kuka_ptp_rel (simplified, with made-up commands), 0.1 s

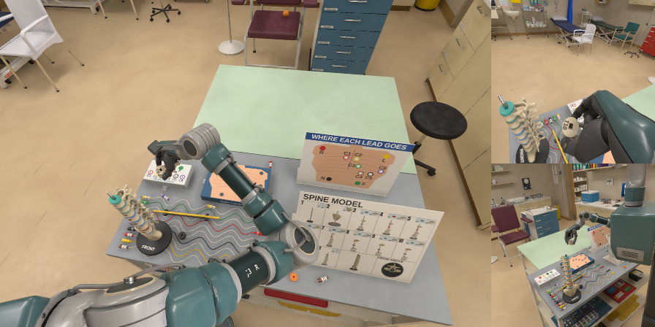R joints 24 51 -18 116 77 -70 24, 478 -135 364, -19 47 -86, 93 37 0, 17, tips 16 25 124, 15 70 125, 6 45 63, -10 43 56, -22 42 51. Torso joints 895. Base. Camera 20 -324 969, 57 -8 -82, -20 -98 -5

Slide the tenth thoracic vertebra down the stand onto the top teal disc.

PTP_REL {A1 4.82, A2 -3.75, A3 -3.29, A4 -2.21, A5 2.33, A6 -3.51, A7 -3.62}
GRIP(2.1)
